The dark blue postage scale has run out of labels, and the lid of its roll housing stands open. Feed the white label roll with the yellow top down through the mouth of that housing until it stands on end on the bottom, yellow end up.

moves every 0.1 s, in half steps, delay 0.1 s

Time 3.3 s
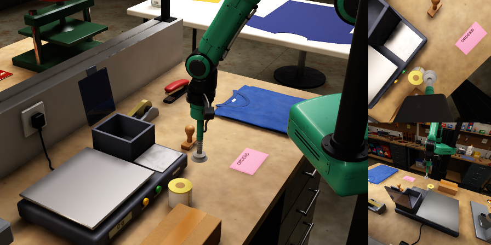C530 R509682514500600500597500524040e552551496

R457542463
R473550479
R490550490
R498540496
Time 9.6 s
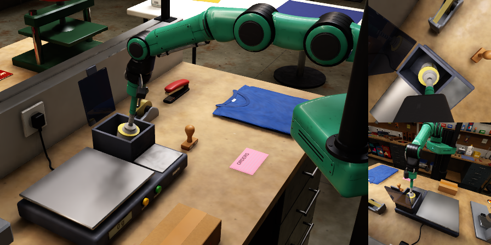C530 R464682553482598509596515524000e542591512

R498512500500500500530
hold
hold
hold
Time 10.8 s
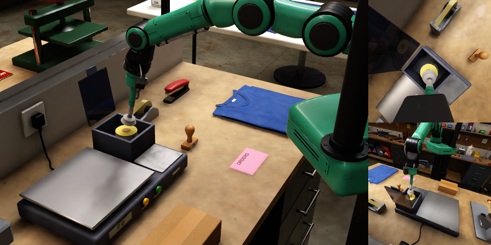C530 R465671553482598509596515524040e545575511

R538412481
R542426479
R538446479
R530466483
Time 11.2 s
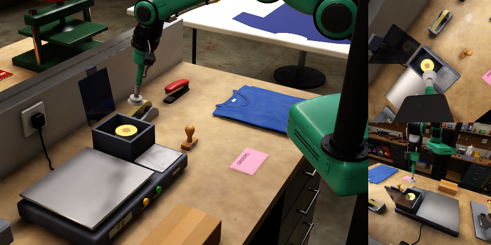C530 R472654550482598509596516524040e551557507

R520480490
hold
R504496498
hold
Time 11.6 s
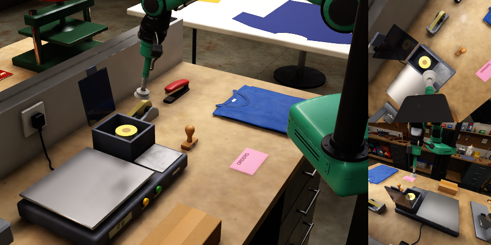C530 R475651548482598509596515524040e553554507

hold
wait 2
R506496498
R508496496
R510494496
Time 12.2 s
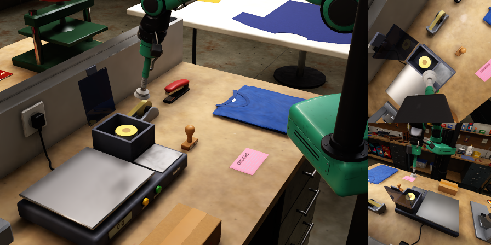C530 R475651548482598509596515524040e553554506

hold
hold
hold
hold
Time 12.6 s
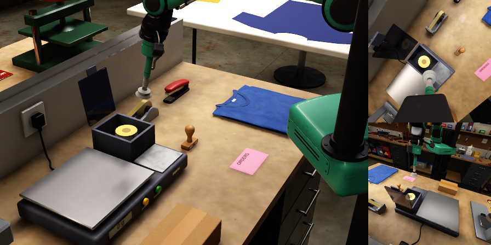C530 R476650547482598509596515524040e553553506

hold
hold
hold
hold
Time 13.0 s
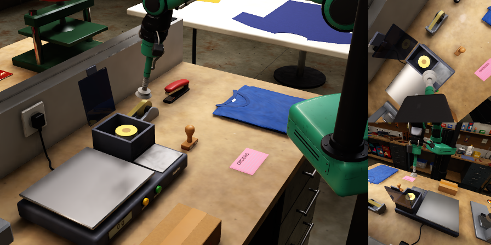C530 R476650547482598509596515524040e553553506

hold
hold
hold
hold
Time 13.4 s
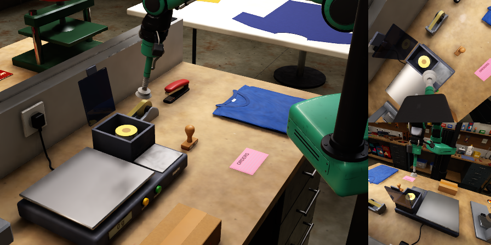C530 R476650547482598509596515524040e553553506

done
